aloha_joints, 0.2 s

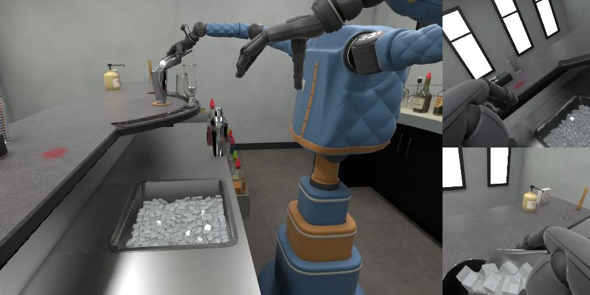R joints 120 51 -120 65 77 -52 86, 688 -498 1294, 44 24 -87, 55 -83 5, 53, tips 13 13 123, 27 85 125, 6 81 125, -15 74 121. L joints 67 107 -52 105 127 -55 -17, 394 484 1305, 18 -29 -94, -93 26 -26, 96, tips 17 13 122, 29 -106 123, 6 -107 125, -18 -107 121. Torso joints 499. Camera 540 1063 1360, -7 -94 -34, -100 8 -1
[1.176, 1.859, -0.906, 1.840, 2.218, -0.959, -0.288, 1.00, 0.017, 0.013, 0.122, 0.029, -0.106, 0.123, 0.006, -0.107, 0.125, -0.018, -0.107, 0.121, 2.091, 0.891, -2.100, 1.129, 1.346, -0.905, 1.505, 0.56, 0.013, 0.013, 0.123, 0.027, 0.085, 0.125, 0.006, 0.081, 0.125, -0.015, 0.074, 0.121, 0.499]

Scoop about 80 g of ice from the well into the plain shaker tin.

[1.176, 1.859, -0.906, 1.840, 2.219, -0.959, -0.289, 1.00, 0.017, 0.013, 0.122, 0.029, -0.106, 0.123, 0.006, -0.107, 0.125, -0.018, -0.107, 0.121, 2.084, 0.838, -2.097, 1.062, 1.379, -0.962, 1.440, 0.40, 0.019, 0.048, 0.115, 0.025, 0.063, 0.122, 0.006, 0.069, 0.122, -0.015, 0.071, 0.120, 0.499]
